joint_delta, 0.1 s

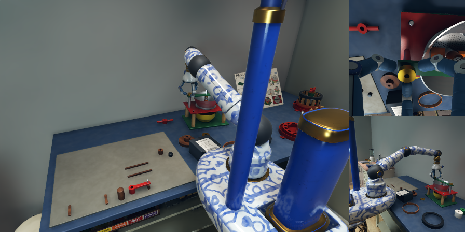R joints -18 59 -56 55 46 84 101, 660 -51 193, 0 0 -100, -60 -80 -1, 37, tips 0 -26 132, 24 14 133, -23 13 132. Torso joints 591. Base. Camera -415 500 686, 82 -34 -47, -39 -92 0

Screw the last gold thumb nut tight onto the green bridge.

R510492529497476493250499t500500500i500500500m500500500 B500500500
